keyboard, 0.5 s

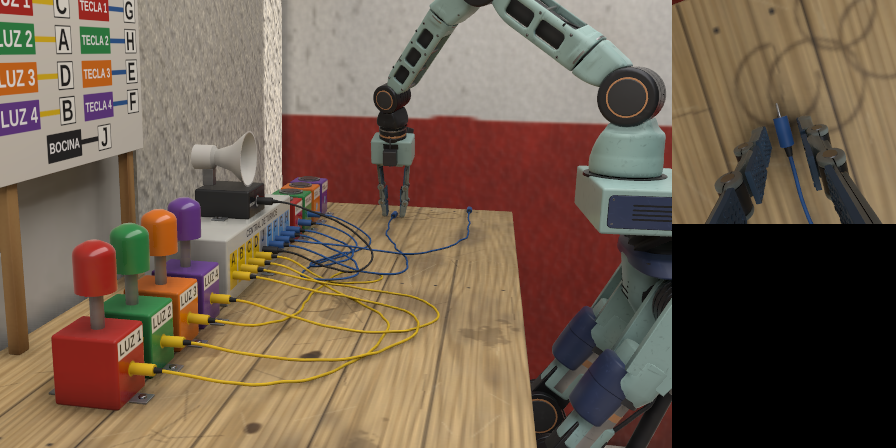R 147 377 1881, 6 97 24, 97 0 -24, 30. Base. Camera 1205, 0 22 98, 100 -1 0

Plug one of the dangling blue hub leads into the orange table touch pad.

> f2 x30
